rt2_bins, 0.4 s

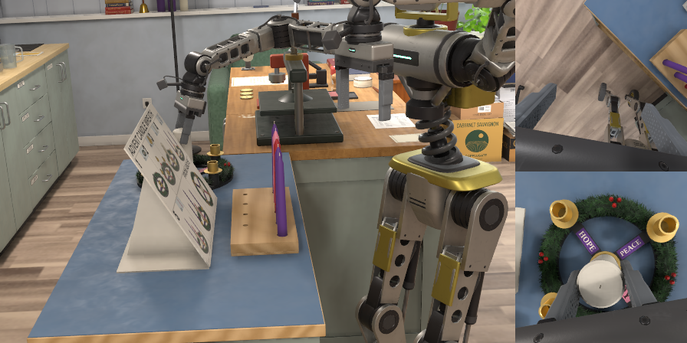R 476 -496 982, 31 -4 -95, -13 -99 0, 50. L 457 306 1204, 0 0 -100, 0 -100 0, 110. Base. Camera 1261 1358 1507, -46 -83 -30, -87 49 -4

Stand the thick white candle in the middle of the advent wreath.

0 128 128 128 128 128 128 98 128 128 128 128 128 128 0 128 128 128
